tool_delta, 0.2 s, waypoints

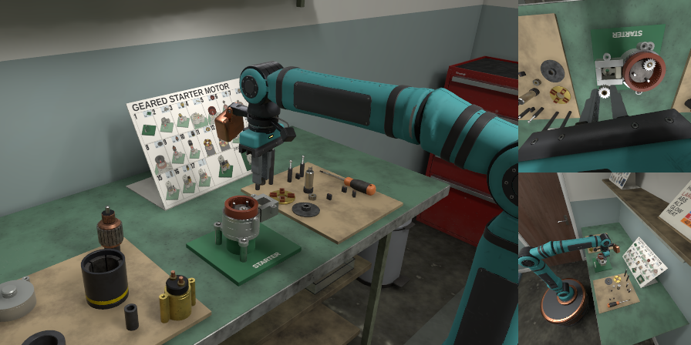R 22 488 988, 1 100 1, -60 1 -80, 20. Base. Camera 654, 2 44 90, 100 -4 0

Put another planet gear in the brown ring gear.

R507552499499500491490 B500500500
